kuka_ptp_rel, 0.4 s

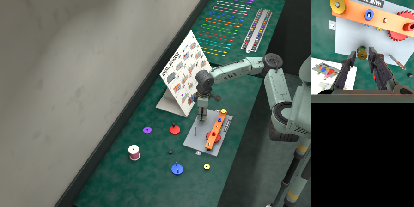R joints 73 98 -79 121 103 -95 37, 620 -79 70, 0 0 -100, -22 98 0, 35. Torso joints 601. Base. Camera 300 1018 1361, 33 -60 -73, -91 -42 -6

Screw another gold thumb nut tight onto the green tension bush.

PTP_REL {A1 -1.00, A2 -4.14, A3 2.31, A4 -0.07, A5 -2.31, A6 -4.19, A7 -49.40}
